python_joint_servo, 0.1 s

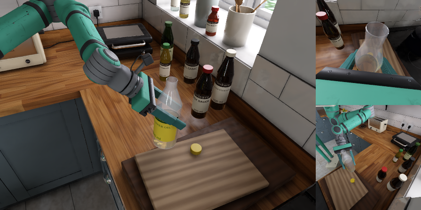R joints 8 104 91 127 129 67 -82, 316 -591 1117, 30 -70 -65, -92 -39 1, 73. Camera -191 -675 1589, 73 22 -65, 31 -95 3
arm.servo_j([0.134, 1.816, 1.580, 2.224, 2.252, 1.164, -1.438])
arm.gripper.move(0.073)

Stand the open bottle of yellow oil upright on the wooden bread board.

arm.servo_j([0.216, 1.803, 1.594, 2.218, 2.291, 1.164, -1.446])
arm.gripper.move(0.070)
